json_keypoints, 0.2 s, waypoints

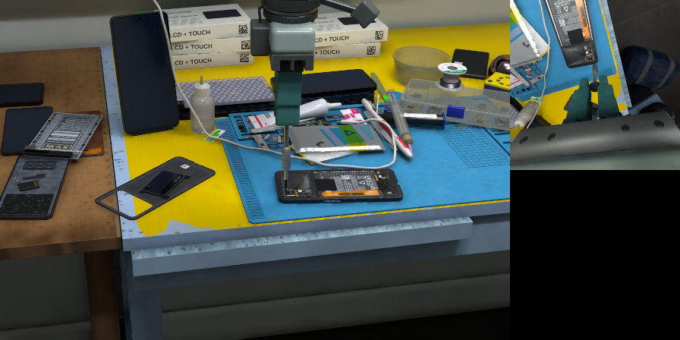R 643 -104 133, 0 0 -100, -15 -99 0, 15. Camera 412 -1023 584, 18 85 -49, 98 -20 1
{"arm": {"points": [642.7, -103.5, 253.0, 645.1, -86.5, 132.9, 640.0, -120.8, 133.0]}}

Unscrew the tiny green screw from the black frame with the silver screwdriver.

{"arm": {"points": [642.4, -103.7, 252.1, 640.2, -90.2, 132.0, 644.3, -117.7, 132.1]}}
